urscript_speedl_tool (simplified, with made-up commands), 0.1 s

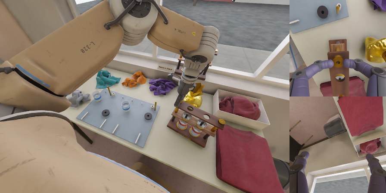R 602 257 20, 32 91 26, -63 0 77, 126, tips 0 -74 146, 0 74 147. L 172 427 343, 0 100 0, 59 0 81, 18, tips 0 19 129, 0 -16 130. Base. Head 36 48. Camera 627, 0 74 67, 100 0 0

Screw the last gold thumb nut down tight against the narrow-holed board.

right: speedl(in_tool([0.000, 0.000, 0.000, 0.00, 0.00, 0.00]), a=5)
right: rq_move(0)
right: set_thumb([0.000, 0.000, 0.000])
right: set_index([0.000, 0.000, 0.000])
left: speedl(in_tool([0.003, -0.003, 0.002, -0.01, 0.02, 1.97]), a=5)
left: rq_move(247)
left: set_thumb([0.000, 0.000, 0.000])
left: set_index([0.000, 0.000, 0.000])
set_base([0.000, 0.000, 0.00])
set_head([0.00, 0.00])
